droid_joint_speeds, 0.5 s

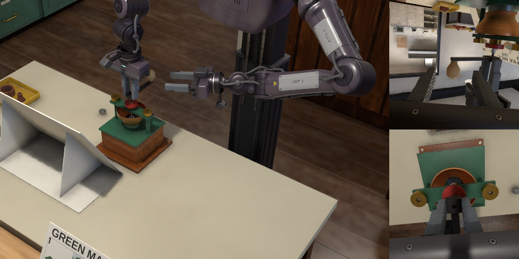R joints 106 23 -114 100 -70 11 -19, 467 -77 211, 0 0 -100, 9 -100 0, 22. L joints 48 57 -114 127 34 0 38, 343 -28 214, 48 -87 -12, 88 48 0, 53. Torso joints 814. Base. Camera 1402 938 1200, -60 -49 -63, -65 76 3

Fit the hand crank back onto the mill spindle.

[-0.04, -0.01, -0.02, -0.02, 0.03, -0.04, -0.01, 0.88, 0.00, 0.00, 0.00, 0.00, 0.00, 0.00, 0.00, 0.52, 0.000, 0.000, 0.000, 0.000]
